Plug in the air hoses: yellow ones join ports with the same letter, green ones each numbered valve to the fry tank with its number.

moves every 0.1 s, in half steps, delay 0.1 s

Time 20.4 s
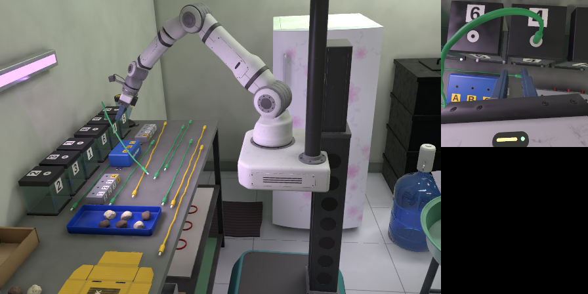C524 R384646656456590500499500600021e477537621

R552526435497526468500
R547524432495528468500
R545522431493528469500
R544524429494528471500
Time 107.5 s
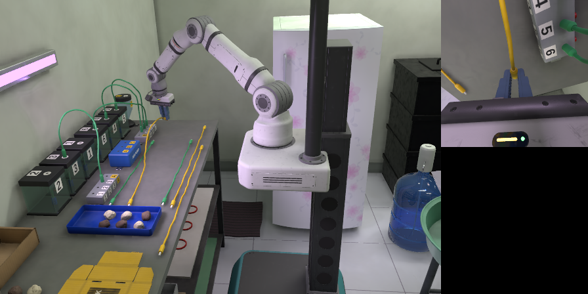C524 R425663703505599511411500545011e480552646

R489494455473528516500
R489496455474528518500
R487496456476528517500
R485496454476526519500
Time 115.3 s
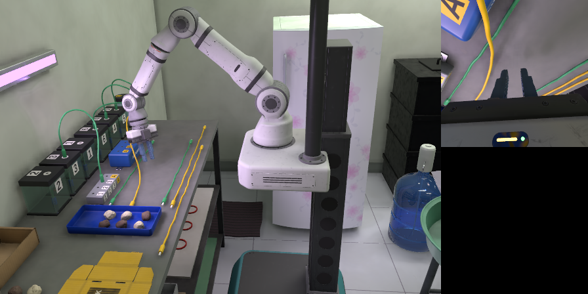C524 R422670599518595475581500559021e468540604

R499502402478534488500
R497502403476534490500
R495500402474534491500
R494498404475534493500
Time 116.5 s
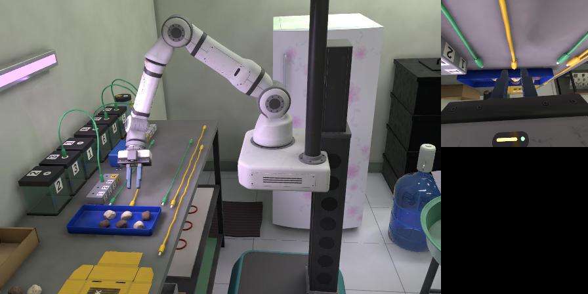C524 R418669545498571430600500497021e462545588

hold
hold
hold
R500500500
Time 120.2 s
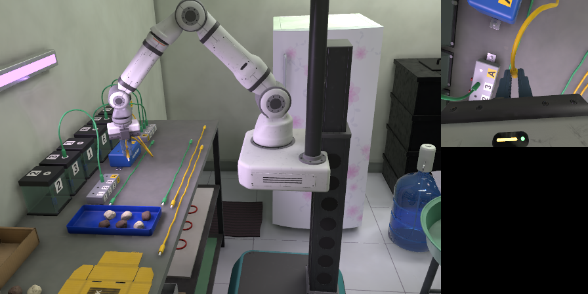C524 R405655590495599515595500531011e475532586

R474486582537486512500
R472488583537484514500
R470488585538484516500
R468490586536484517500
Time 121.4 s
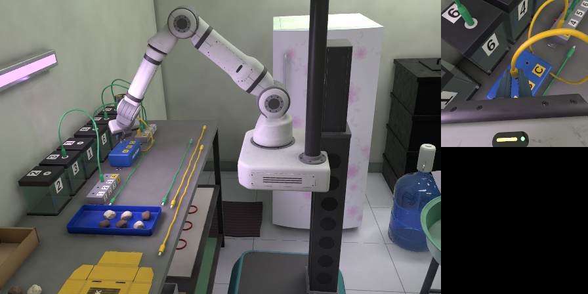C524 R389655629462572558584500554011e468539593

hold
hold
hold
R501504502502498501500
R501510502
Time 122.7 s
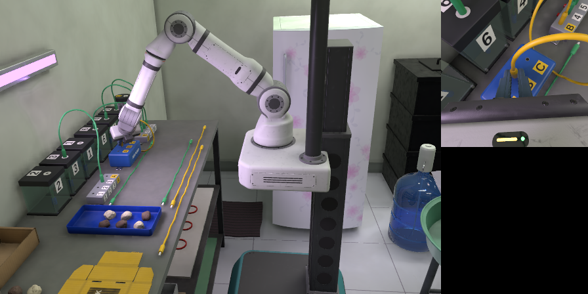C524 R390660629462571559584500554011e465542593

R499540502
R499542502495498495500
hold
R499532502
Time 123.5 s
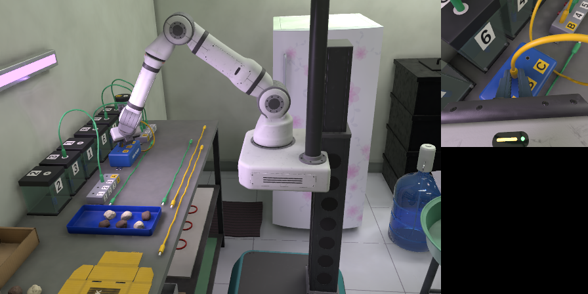C524 R390662629461571559584500555011e464543593

R500496500
hold
hold
R500496500502500499510
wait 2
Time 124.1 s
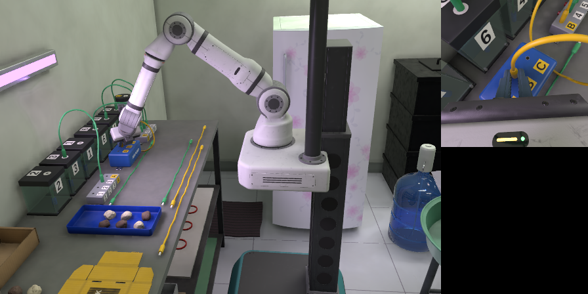C524 R390662629462570560584500555011e464543592

hold
hold
hold
R505492495
R512478484
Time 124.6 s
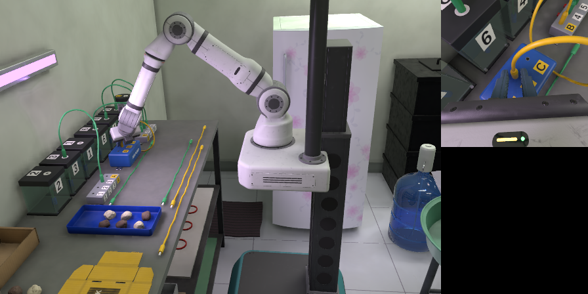C524 R390661629461570560584500555021e465542592

R515466473495496497500
R516462468485490492500
R513468473479484485500
R511482480476480482500
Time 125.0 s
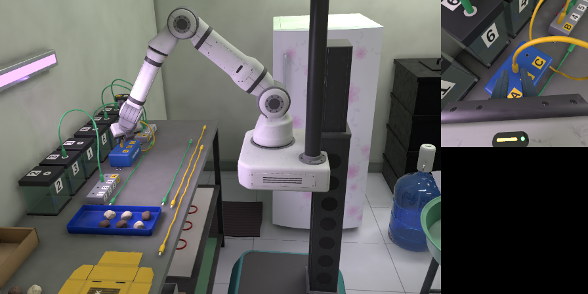C524 R393655624462575554581500558021e472535592

R508494485476476480500
R511500488476474480500
R516500491478470481500
R521502492482468480500
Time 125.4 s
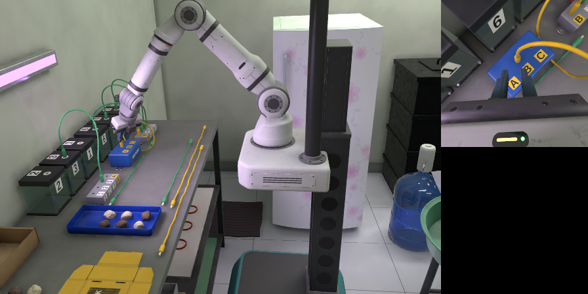C524 R395653621466587535571500571021e476531596

R525504493484466482500
R529506494486466481500
R534504495489464482500
R537504498489464482500
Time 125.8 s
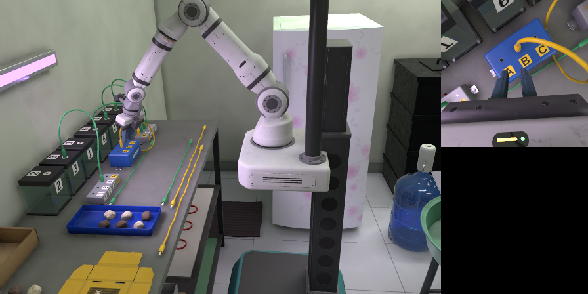C524 R399654620470593520555500583021e478529599

R537504500491462482500
R540504501493462483500
R540504503495462483500
R543502506496462485500
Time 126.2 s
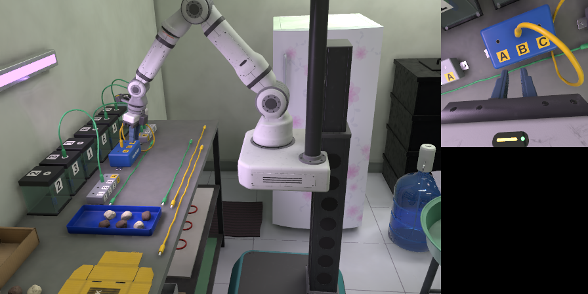C524 R408655620479598506530500596021e481528603

R541502511498462484514
R543502513498462484500
R542500515499462484500
R542500517500462485500
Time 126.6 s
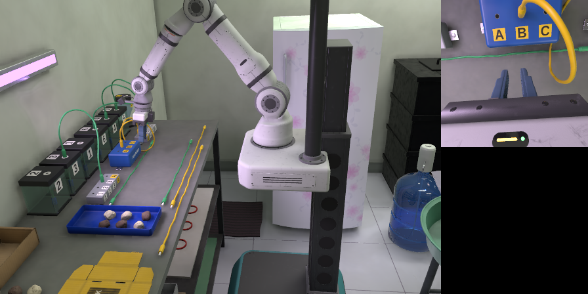C524 R415655622488599501507500600022e482527606

R541500521502462485500
R542502523502462485500
R539502526504462484500
R537504527504462486500
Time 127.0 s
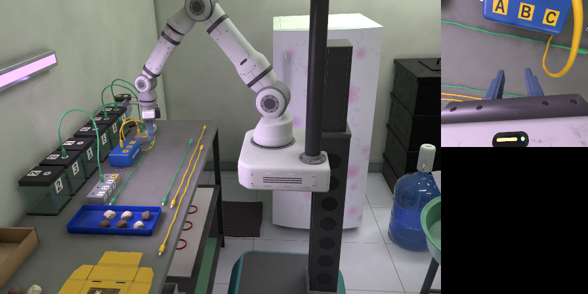C524 R424655627500600500477500597035e484527608

R533504530506462486500
R532506532506464486500
R527506536507464488500
R524510539507462488500
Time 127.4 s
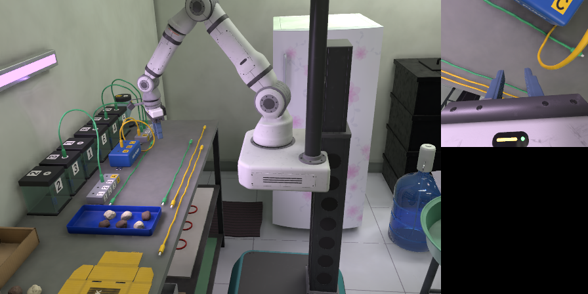C524 R431656633509600505453500588035e484528610

R518512541509462487500
R512514542509462489500
R507516546510462491500
R504518549510462491500
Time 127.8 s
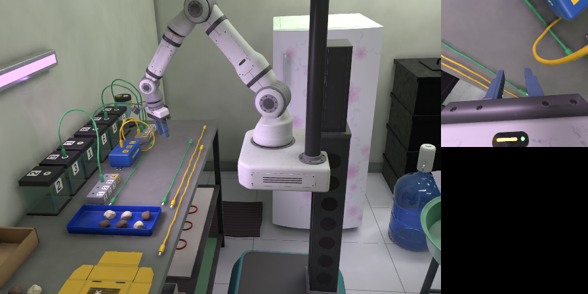C524 R434659641514598513431500572035e482530613

R496522551512462490500
R490524553512462492500
R486526552513462494500
R484526552511462495500
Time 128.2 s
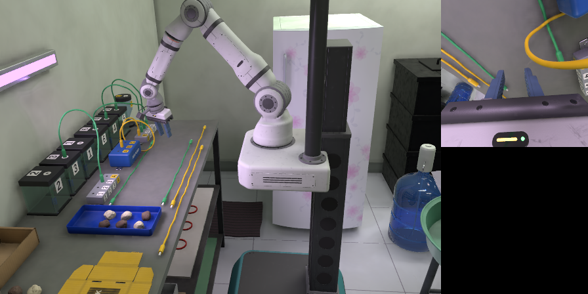C524 R433663652515596524414500552035e477534616

R477526552511462495500
R474524549513462494500
R473522545513462496500
R472518539512462499500
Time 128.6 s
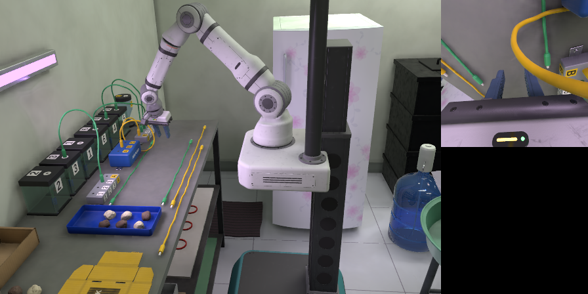C524 R428668662510593535404500527035e473540619

R470514533512460499500
R469508523513460501500
R470502513511460501500
R473496501511462501500
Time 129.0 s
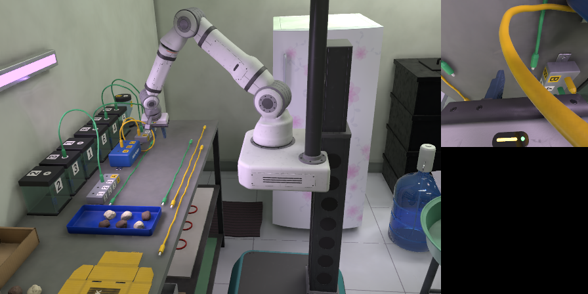C524 R422671667500590544400500500035e471542620

R475488493511462501500
R476484482509460502500
R477490479507464502500
R482506482505470503500
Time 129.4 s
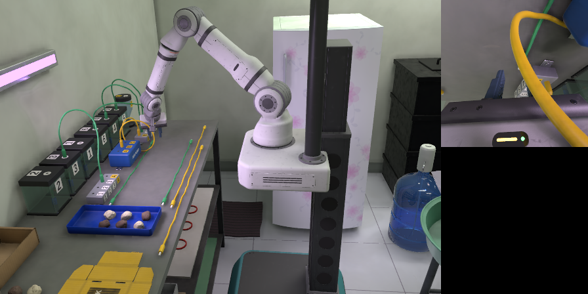C524 R417669665486587547404500472035e472540618

R486514487504480501500
hold
hold
hold
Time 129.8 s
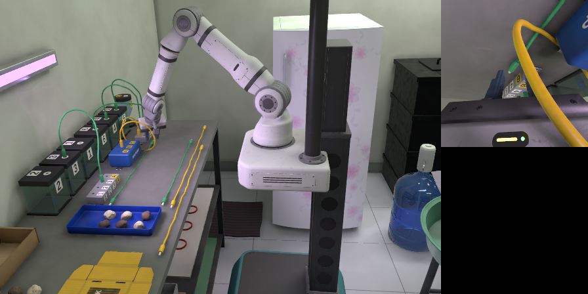C524 R415671663480586548408500461035e471541618

hold
hold
hold
hold
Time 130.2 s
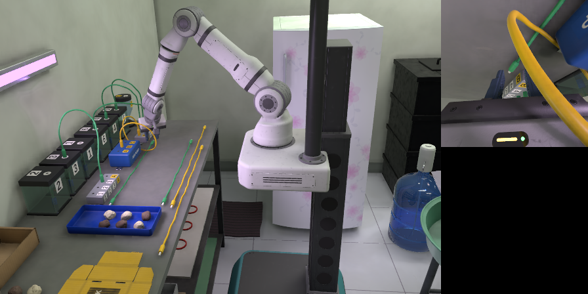C524 R415671663480586548408500462035e471541618

hold
hold
hold
hold
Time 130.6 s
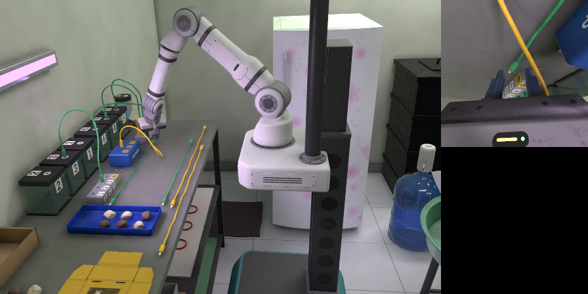C524 R415671663480586548408500462035e471541618

hold
hold
R496512509500496500500
R493526519
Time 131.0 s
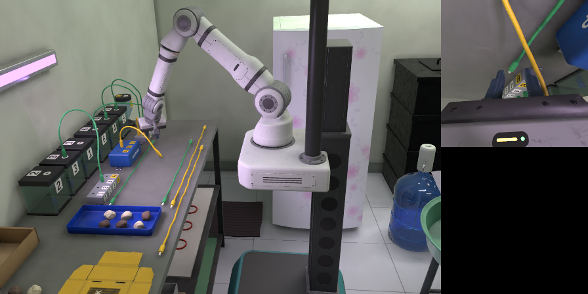C524 R415671663480586548408500461035e471541618

R493532521500496500500
R494528516
R495520512
R496516509
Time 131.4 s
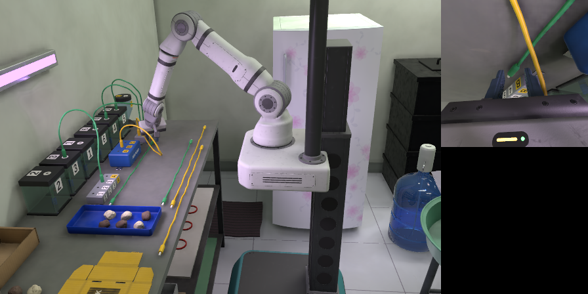C524 R413677667479586547409500459035e468546621

R498508507
hold
hold
R500500500500500500465
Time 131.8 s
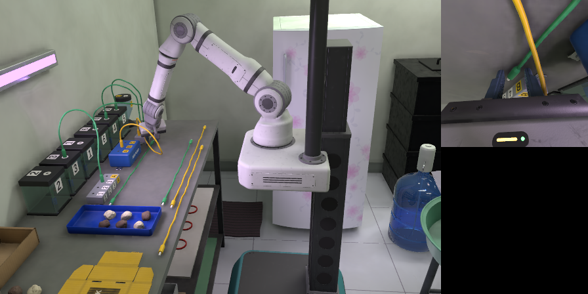C524 R413678668479586547409500459035e468547622

hold
hold
hold
hold
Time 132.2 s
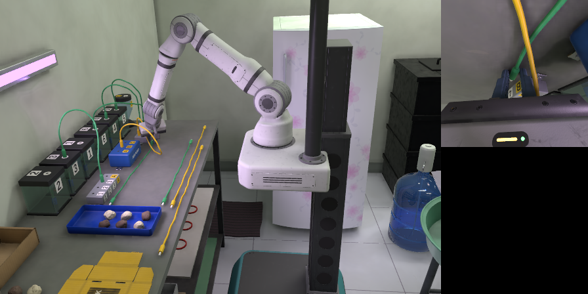C524 R413678668479586547409500459012e468547622

hold
hold
hold
R507478504498502501500
R521454507498506501500
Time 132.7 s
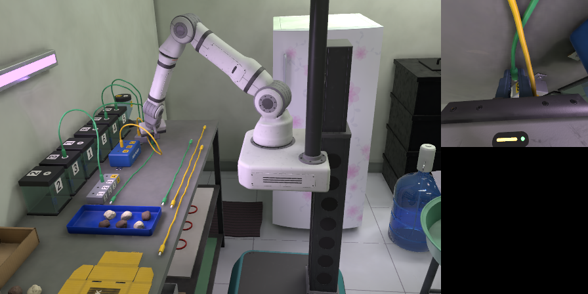C524 R413677668479586547409500460011e469546622

R547434505493516498500
R570430499488524495500
R579428479484528496500
R579428457482530495500
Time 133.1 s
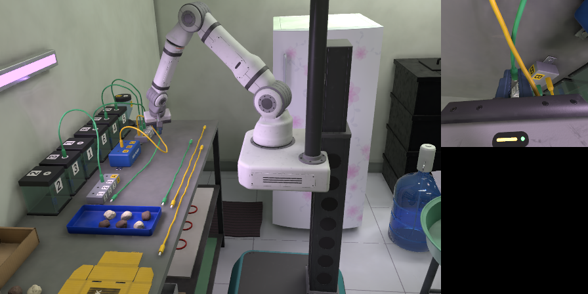C524 R425664668487589543404499473011e480534620

R573428436482528495500
R564428426480526495500
R559426421480522497500
R556426418480522497500
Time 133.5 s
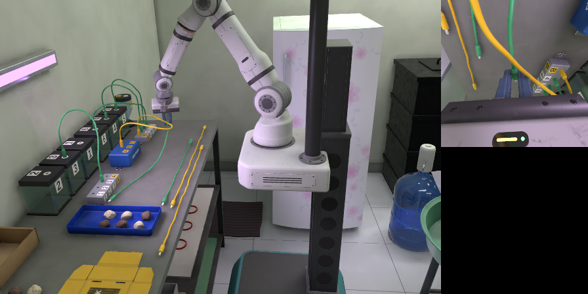C524 R438649655496594534400499490011e494521611

R551426417480522497500
R549426415479520500500
R547424416479518500500
R547422416479518500500
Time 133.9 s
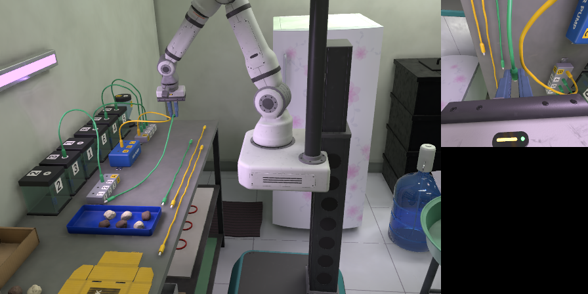C524 R447636641500597524400499503011e506514604

R545420417479518500500
R543420417480518502500
R543418419480518502500
R542414421478518504500
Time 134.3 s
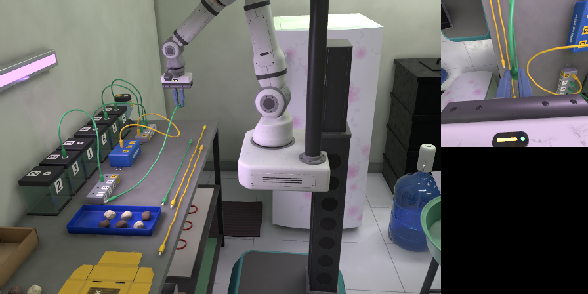C524 R457618623501600509401499517011e530507593

R539412424476516505500
R537408425476516505500
R529406427474518505500
R520406432471520508500
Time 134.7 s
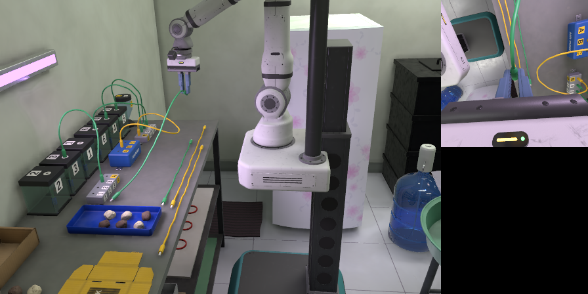C524 R464600608497600494404499529011e549507587

R499414444470520511500
R473430458468522511500
R440458478468522511500
R413486496468522513500
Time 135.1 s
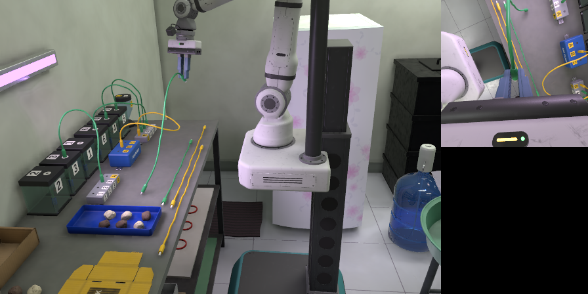C524 R460586599488596474410500543011e553507586

R395510511473522516500
R387526520475522515500
R386536522479520514500
R386542524481518514500
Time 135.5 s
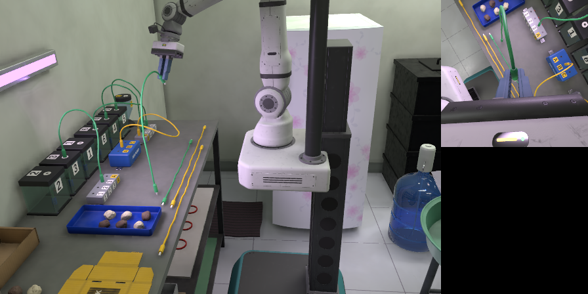C524 R438590602474588461417501556011e535507592

R391544525485518515500
R393546524485518515500
R393548524485518515500
R392550522485518515500
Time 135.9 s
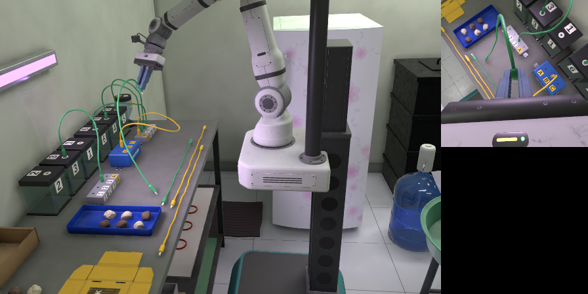C524 R417599606462581455424500565011e516510600

R391552520487516514500
R393552518487516514500
R392554514487518514500
R393556510488518516500
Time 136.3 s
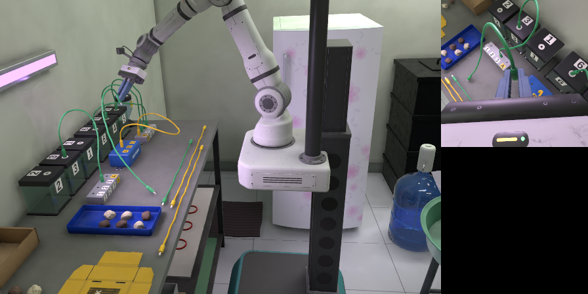C524 R395610609450573453432501573011e498518607

R394556501488518516500
R396558494488518518500
R397560488488520518500
R401560482488520518500
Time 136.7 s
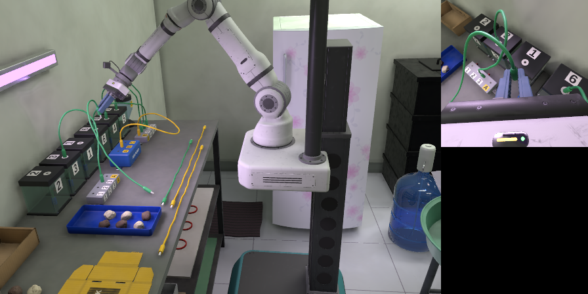C524 R374622609437563454442500581011e482529611

R416556476490518515500
R433552475492516515500
R454544478495512512500
R468540482498508507500
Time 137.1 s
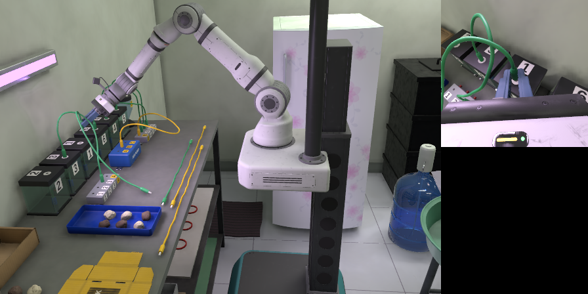C524 R360632604426553458451500587011e470539610

R482530487499504504500
R491524492499502502500
R499514496
hold
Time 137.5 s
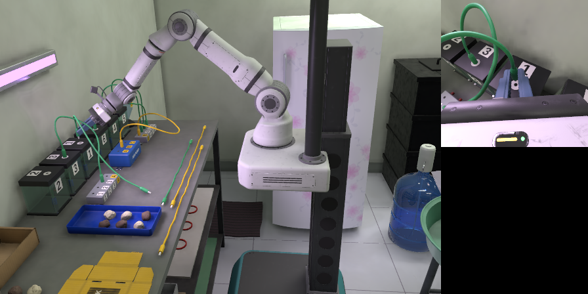C524 R357638602425552459453500588011e467543609

R500500500
hold
hold
R502506499
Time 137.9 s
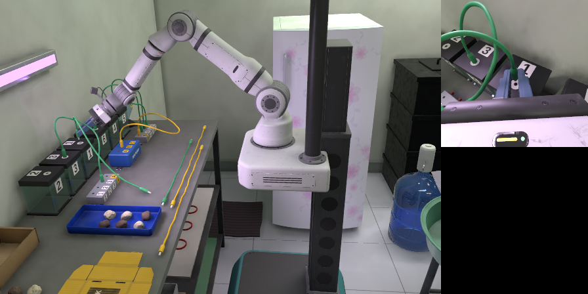C524 R357638603425552459453500588011e467543610

R502510499498500501500
R502514501
R501514502
R502514499
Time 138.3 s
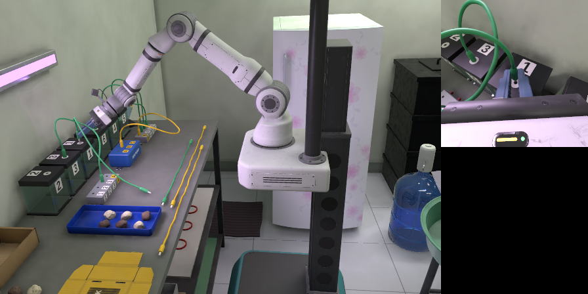C524 R358640603424551459453501588011e466544610

R500516500
R500522500501500498500
R500530500501500496500
R498540499502500493500
